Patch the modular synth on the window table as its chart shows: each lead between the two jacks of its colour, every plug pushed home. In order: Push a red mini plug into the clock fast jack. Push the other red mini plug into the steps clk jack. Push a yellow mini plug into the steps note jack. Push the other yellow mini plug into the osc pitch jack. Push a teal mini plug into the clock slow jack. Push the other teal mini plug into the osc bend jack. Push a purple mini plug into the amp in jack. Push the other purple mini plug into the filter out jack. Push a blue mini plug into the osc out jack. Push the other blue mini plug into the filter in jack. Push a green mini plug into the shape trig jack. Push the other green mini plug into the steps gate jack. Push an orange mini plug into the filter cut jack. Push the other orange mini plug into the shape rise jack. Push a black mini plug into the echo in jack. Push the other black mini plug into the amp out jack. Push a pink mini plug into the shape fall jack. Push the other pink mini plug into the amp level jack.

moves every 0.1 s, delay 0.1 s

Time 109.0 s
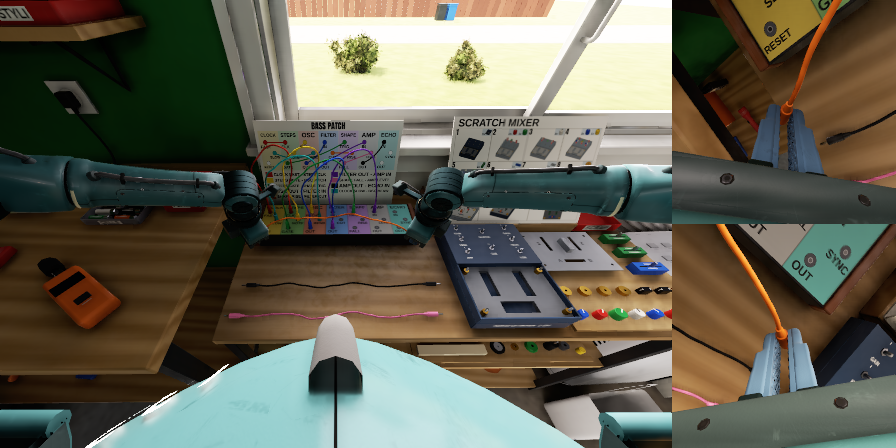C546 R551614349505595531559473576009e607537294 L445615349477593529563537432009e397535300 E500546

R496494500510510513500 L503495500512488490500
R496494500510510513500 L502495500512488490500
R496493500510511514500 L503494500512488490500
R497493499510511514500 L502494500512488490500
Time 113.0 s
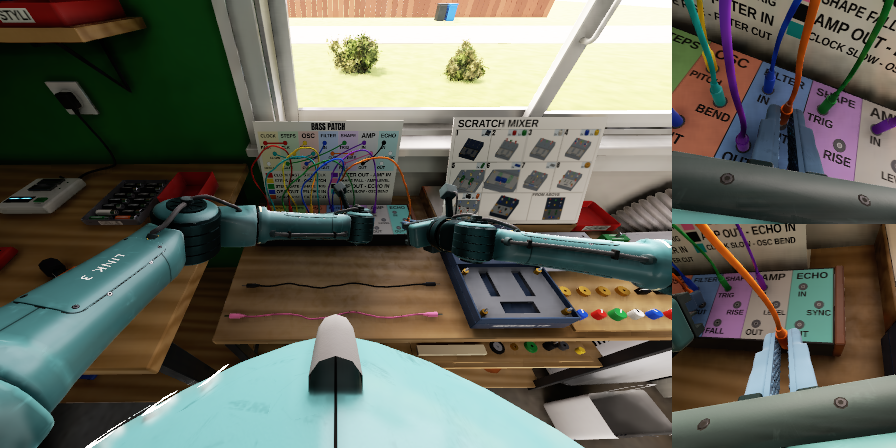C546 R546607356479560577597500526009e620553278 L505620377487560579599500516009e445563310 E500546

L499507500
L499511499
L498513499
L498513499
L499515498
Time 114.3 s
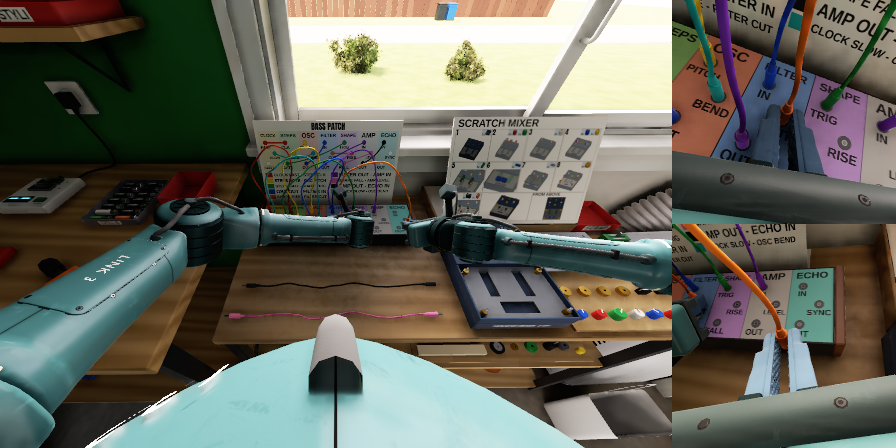C546 R546607356479560577596500526009e620553278 L505622377487560579599500516009e445564310 E500546

hold
L499500500500499500510
L499500500500499500508
hold
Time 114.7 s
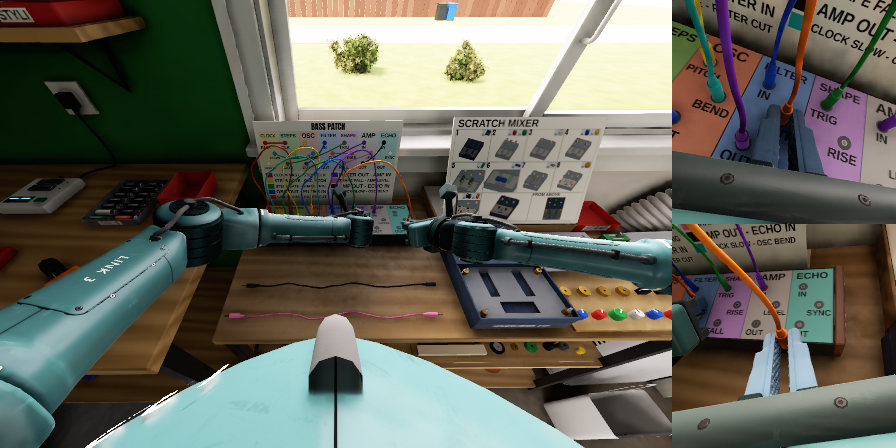C546 R546607356479560577597500526009e620553278 L505622377487560579599500516012e445564310 E500546

L500499500
hold
L500498497
L501495494
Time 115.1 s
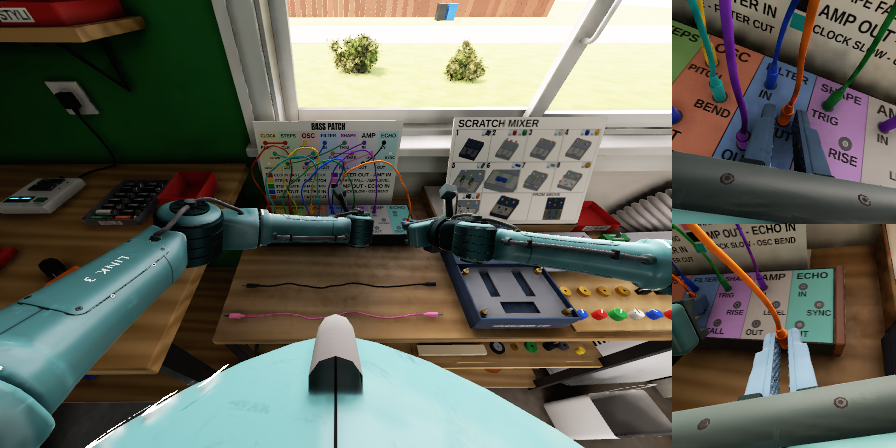C546 R546607356479560577597500526009e620553278 L505622377487560579599500517017e445564310 E500546

L503491487
L504487480
L505482471e494492503
L504479466e493491503
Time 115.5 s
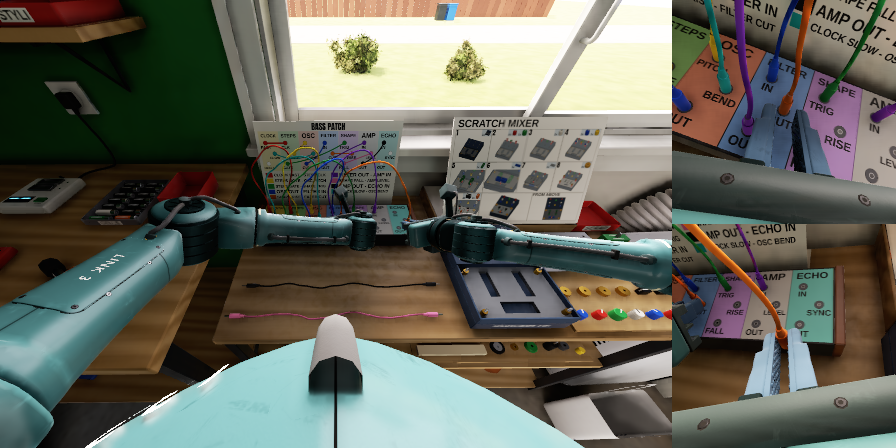C546 R546607356479560577596500526009e620553278 L506619372487560579599500517017e443563310 E500546

R496500500 L501477464e491490503
R490500500 L494475467
R477502500500501500500e486504518 L482474472
R465503501 L472473478
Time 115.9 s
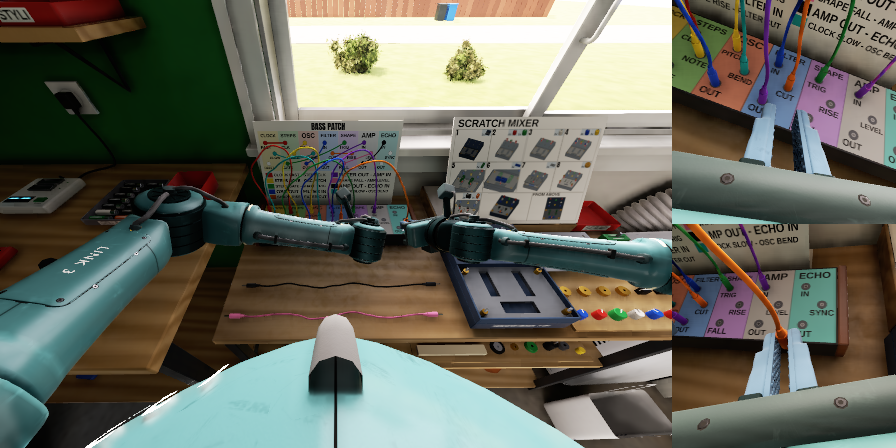C546 R544607356479560577597500526009e619553279 L506609358487560579599499516017e439559312 E500546

R459504505 L466473483
R460507510 L466475487
R469509521 L472481490e474486497
R479511531 L481488494
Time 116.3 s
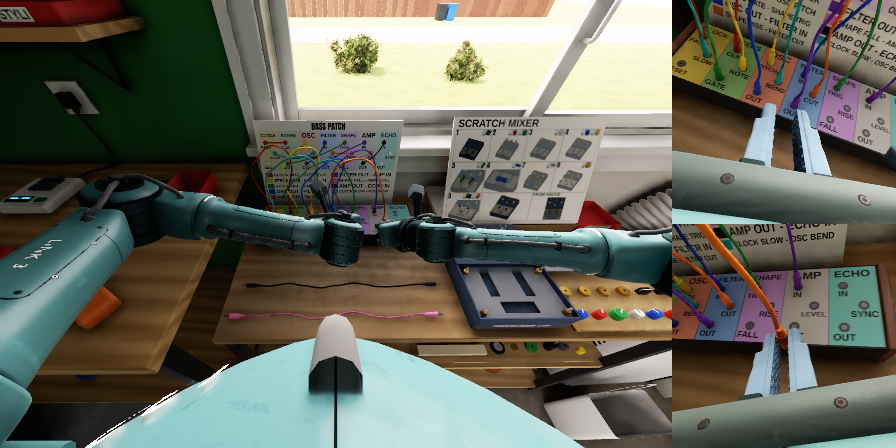C546 R529609358480560577597500525009e608558290 L493598350487560579599499516017e426554311 E500546

R486512537e475502518 L491495497
R489511537
R492508529
R496506519 L500500500
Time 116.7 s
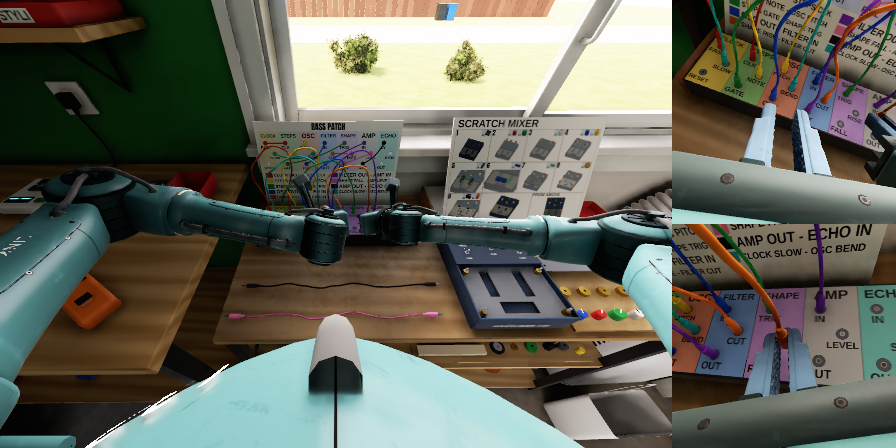C546 R522614372480560577597500525009e598560298 L488595348487560579599500517017e421551311 E500546

R498503509
hold
R500500500
hold
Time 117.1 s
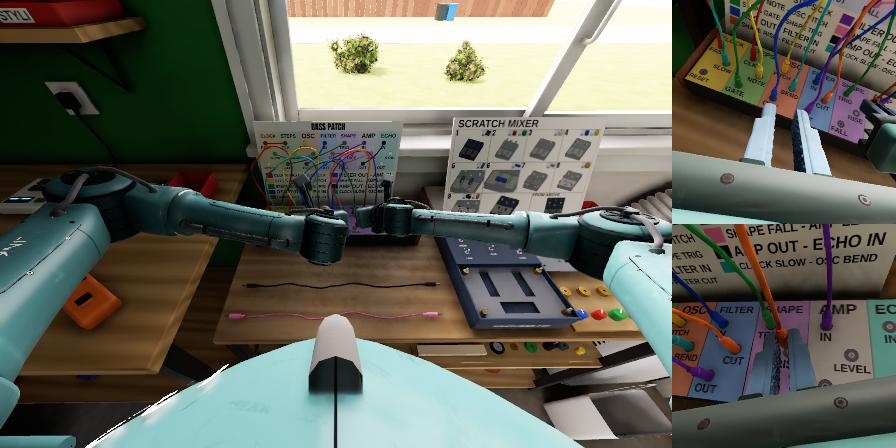C546 R520616378480560577597500525009e594561300 L488595348487560579599500517017e421551311 E500546

hold
R500503500
R500506500
R499507500
